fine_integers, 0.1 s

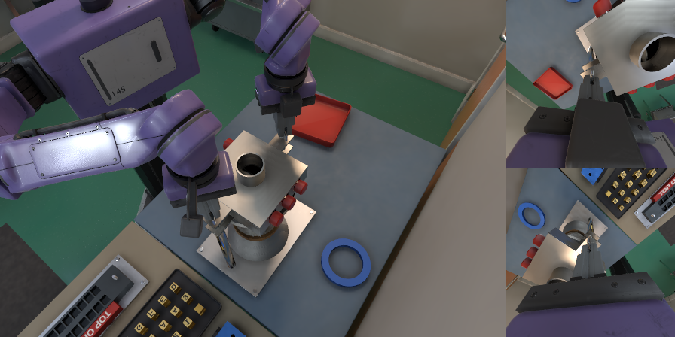R 551 -87 319, 0 0 -100, -45 -89 0, 4. L 504 125 318, 0 0 -100, -45 -89 0, 4. Base. Camera 805 -171 823, -45 31 -84, 65 76 -6
55111,-8671,31898,30534,-7321,7,405,50360,12489,31842,30511,-7327,-21,404,0,0,0

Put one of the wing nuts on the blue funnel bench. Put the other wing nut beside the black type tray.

55110,-8639,31895,30574,-7149,6,14,50377,12511,31851,30547,-7163,-27,15,7,0,0
